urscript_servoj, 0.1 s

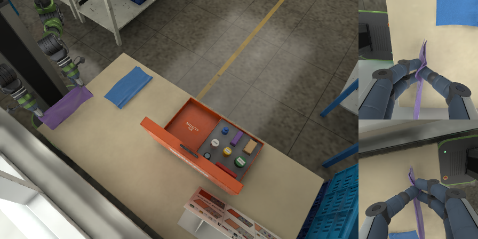R joints -16 -15 131 -13 -78 -163, 406 -153 950, 0 0 -100, -100 6 0, 0, tips 0 -7 144, 12 4 145, -12 4 146. L joints -29 -9 125 -17 -80 -156, 415 70 950, 0 -1 -100, 100 -4 0, 0, tips 0 9 145, 12 -4 147, -12 -2 147. Torso joints 690. Base. Camera 1249 -174 1964, -29 36 -89, 77 64 1
servoj([-0.2777, -0.2609, 2.2799, -0.2202, -1.3543, -2.8371]) # right
rq_move(255) # right
set_thumb([0.000, -0.007, 0.144]) # right
set_index([0.012, 0.004, 0.145]) # right
set_middle([-0.012, 0.004, 0.146]) # right
servoj([-0.5045, -0.1578, 2.1897, -0.2902, -1.3957, -2.7185]) # left
rq_move(255) # left
set_thumb([0.000, 0.009, 0.145]) # left
set_index([0.012, -0.004, 0.147]) # left
set_middle([-0.012, -0.002, 0.147]) # left
set_torso([0.690])
set_base([0.000, 0.000, 0.0000])

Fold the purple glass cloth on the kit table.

servoj([-0.2625, -0.2308, 2.2353, -0.2048, -1.3562, -2.8488]) # right
set_thumb([0.000, 0.011, 0.134]) # right
set_index([0.012, -0.010, 0.139]) # right
set_middle([-0.012, -0.012, 0.139]) # right
servoj([-0.4850, -0.1318, 2.1433, -0.2757, -1.3877, -2.7329]) # left
set_thumb([0.000, -0.013, 0.134]) # left
set_index([0.012, 0.014, 0.137]) # left
set_middle([-0.012, 0.016, 0.137]) # left
set_base([0.000, 0.000, -0.0002])
